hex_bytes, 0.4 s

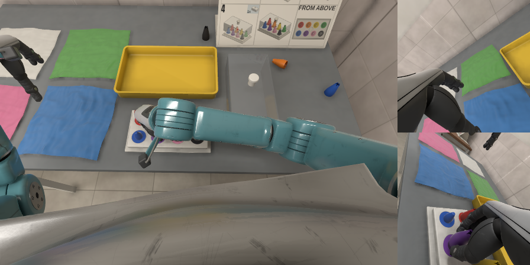R -124 492 221, 0 100 -1, -69 1 72, 23, tips 15 25 125, 22 63 126, 4 63 125. L -389 364 309, 0 100 0, 33 0 -94, 96, tips 15 12 123, 21 -106 124, 4 -106 125. Base. Head -9 66. Camera 547, 0 91 41, 100 0 0

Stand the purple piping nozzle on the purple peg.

8018068827EB7EC800EA3800800800800800800800800800800800800800800800000800800800800800800800800800800800800800800
